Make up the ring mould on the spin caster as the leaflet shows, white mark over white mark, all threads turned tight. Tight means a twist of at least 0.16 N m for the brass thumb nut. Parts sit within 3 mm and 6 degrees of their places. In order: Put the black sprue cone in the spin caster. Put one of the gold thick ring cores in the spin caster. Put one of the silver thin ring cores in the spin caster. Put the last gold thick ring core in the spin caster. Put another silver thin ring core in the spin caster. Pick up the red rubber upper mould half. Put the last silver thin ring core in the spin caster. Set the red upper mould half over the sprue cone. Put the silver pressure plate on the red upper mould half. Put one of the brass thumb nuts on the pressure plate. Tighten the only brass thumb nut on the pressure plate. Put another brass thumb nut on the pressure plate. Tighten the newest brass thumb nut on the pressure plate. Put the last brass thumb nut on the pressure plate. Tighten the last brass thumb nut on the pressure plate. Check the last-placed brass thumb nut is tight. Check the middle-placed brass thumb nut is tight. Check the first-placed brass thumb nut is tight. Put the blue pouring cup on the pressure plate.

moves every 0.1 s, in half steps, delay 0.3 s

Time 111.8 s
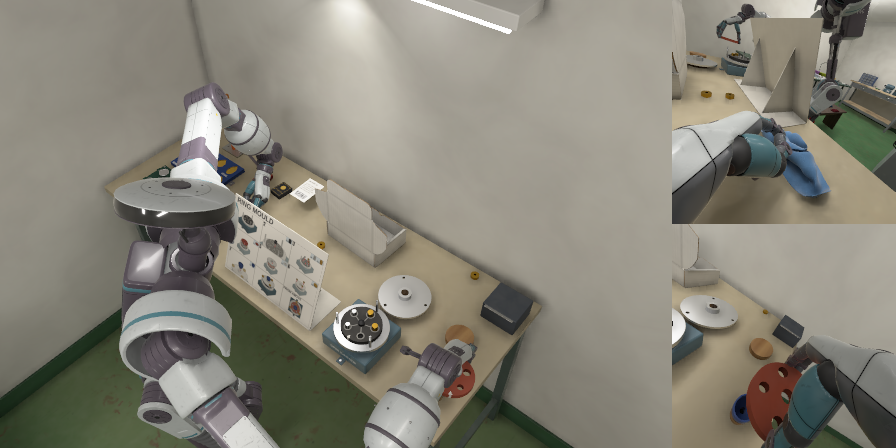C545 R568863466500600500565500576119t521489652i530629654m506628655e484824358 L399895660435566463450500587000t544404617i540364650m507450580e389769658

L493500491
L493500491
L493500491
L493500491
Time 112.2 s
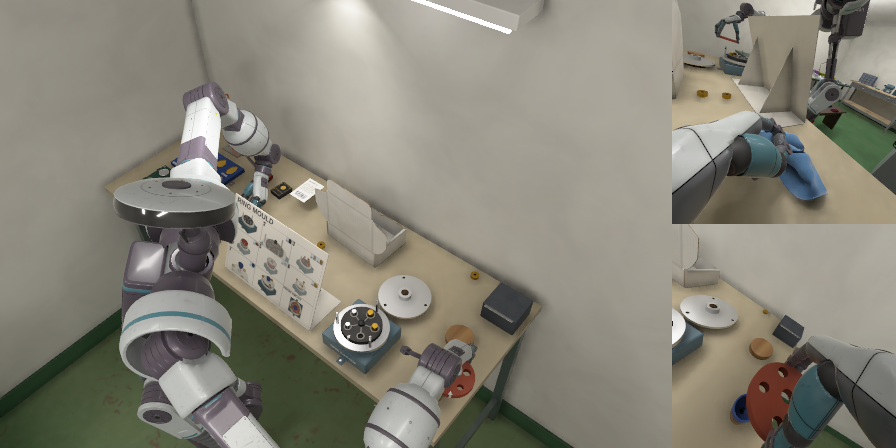C545 R568863466500600500565500576119t521489652i530629654m506628655e484824358 L397896658435566463450500587000t544404617i540364650m507450580e388768658

L492500492
L492500492
L493500491
L493500491
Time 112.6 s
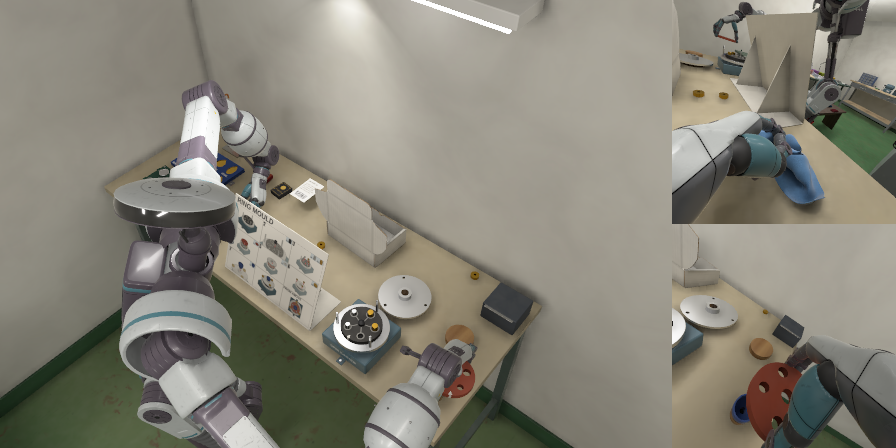C545 R568863466500600500565500576119t521489652i530629654m506628655e484824358 L396896656435566463450500587000t544404617i540364650m507450580e387767658

L492500492
L491500490
L491502490
L493502491
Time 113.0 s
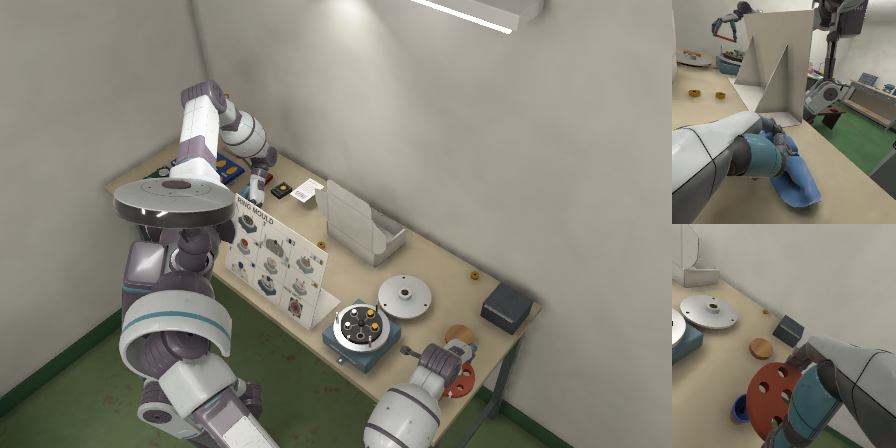C545 R568863466500600500565500576119t521489652i530629654m506628655e484824358 L394896655435566463450500587000t544404617i540364650m507450580e387766658

Rt500507501 L493502491
L492500492
L492502492
L494502493
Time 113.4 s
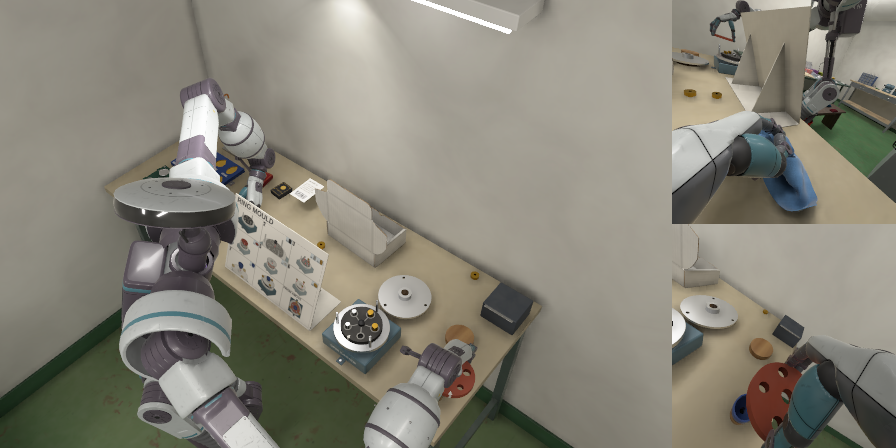C545 R568863466500600500565500576119t521489652i530629654m506628655e484824358 L393896653435566463450500587000t544404617i540364650m507450580e387765658

L496504495
hold
L500504500
hold
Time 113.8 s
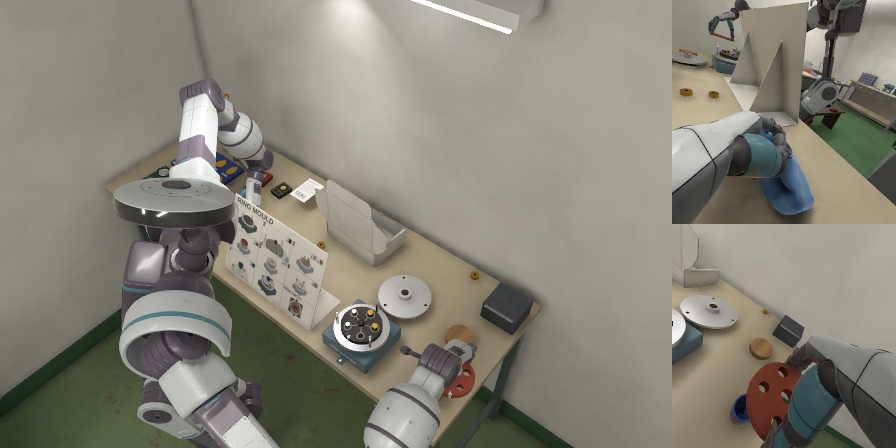C545 R568863466500600500565500576119t522488652i530629654m506628655e484824358 L391896651435566463450500587000t544404617i540364650m507450580e386764658

L500504500
hold
L499504498
hold
